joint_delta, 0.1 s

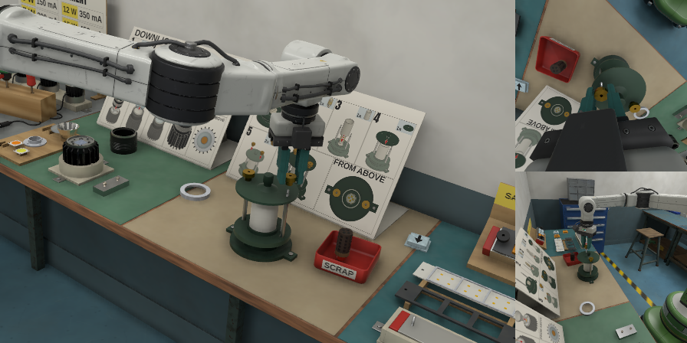R joints 85 85 -94 71 -94 85 -51, 724 -418 1030, 0 0 -100, -61 80 0, 24. Torso joints 521. Camera -275 -771 1552, 83 35 -44, 43 -90 10

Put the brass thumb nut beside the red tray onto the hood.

R500499499501499499501476
